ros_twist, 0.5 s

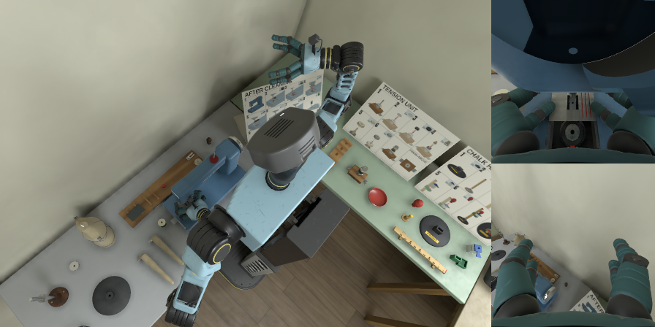R 303 -266 614, 78 56 -28, 61 -79 10, 112, tips 19 -66 131, 19 66 131, -19 66 131, -19 -66 131. L 307 148 71, 82 -1 -58, -1 -100 0, 61, tips 19 39 122, 19 -39 122, -19 -34 119, -19 34 119. Base. Camera -2 308 1290, 18 -35 -92, -73 -68 12

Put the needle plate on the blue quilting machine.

right_twist: {linear: {x: -0.002, y: 0.000, z: 0.000}, angular: {x: 0.00, y: 0.00, z: 0.00}}
right_gripper: {position: 0.112}
right_thumb: {thumb_x: 0.000, thumb_y: 0.000, thumb_z: 0.000}
right_index: {index_x: 0.000, index_y: 0.000, index_z: 0.000}
right_middle: {middle_x: 0.000, middle_y: 0.000, middle_z: 0.000}
right_ring: {ring_x: 0.000, ring_y: 0.000, ring_z: 0.000}
left_twist: {linear: {x: -0.001, y: 0.000, z: 0.000}, angular: {x: 0.01, y: -0.01, z: 0.00}}
left_gripper: {position: 0.061}
left_thumb: {thumb_x: 0.000, thumb_y: 0.000, thumb_z: 0.000}
left_index: {index_x: 0.000, index_y: 0.000, index_z: 0.000}
left_middle: {middle_x: 0.000, middle_y: -0.020, middle_z: 0.007}
left_ring: {ring_x: 0.000, ring_y: 0.024, ring_z: 0.008}
cmd_vel: {linear: {x: 0.000, y: 0.000}, angular: {z: 0.000}}
